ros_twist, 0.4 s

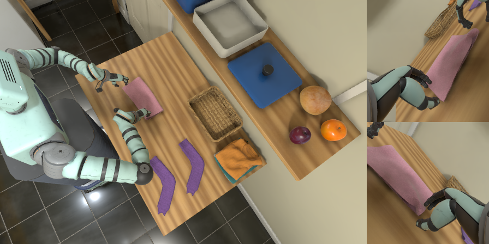R 432 -128 53, 1 1 -100, 100 9 1, 33, tips 12 17 105, 18 62 106, 3 62 105. L 426 101 65, 9 -1 -100, -97 24 -10, 33, tips 12 -17 104, 18 -63 105, 3 -62 105. Base. Camera 327 -541 1221, 23 22 -95, 84 -54 8

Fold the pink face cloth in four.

right_twist: {linear: {x: -0.004, y: -0.034, z: 0.080}, angular: {x: -0.02, y: 0.03, z: 0.33}}
right_gripper: {position: 0.034}
right_thumb: {thumb_x: 0.000, thumb_y: 0.000, thumb_z: 0.000}
right_index: {index_x: 0.000, index_y: 0.003, index_z: 0.000}
right_middle: {middle_x: 0.000, middle_y: 0.000, middle_z: 0.000}
left_twist: {linear: {x: 0.026, y: 0.019, z: 0.057}, angular: {x: 0.04, y: 0.19, z: -0.41}}
left_gripper: {position: 0.034}
left_thumb: {thumb_x: 0.000, thumb_y: 0.003, thumb_z: 0.000}
left_index: {index_x: 0.000, index_y: 0.000, index_z: 0.000}
left_middle: {middle_x: 0.000, middle_y: 0.000, middle_z: 0.000}
cmd_vel: {linear: {x: 0.000, y: 0.000}, angular: {z: 0.000}}
